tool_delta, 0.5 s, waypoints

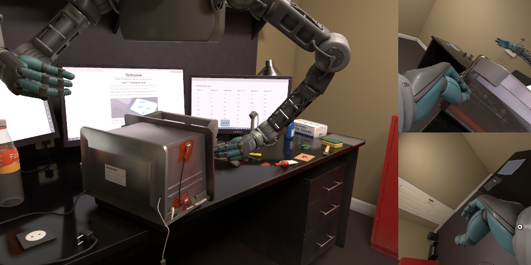R -272 72 666, 92 26 30, 24 24 -94, 52, tips 15 13 125, 24 81 126, 6 80 125, -10 40 66. L 68 344 1046, -95 31 1, 1 0 100, 0, tips 14 -39 124, 23 -48 125, 6 -49 124, -10 -41 61. Base. Camera 522, 0 26 97, 100 -2 0

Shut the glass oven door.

R500500500500500500501t500500500i501500500m500500500r500500500 L499538422500500500543t500522500i501472500m500474501r500500505 B500500500
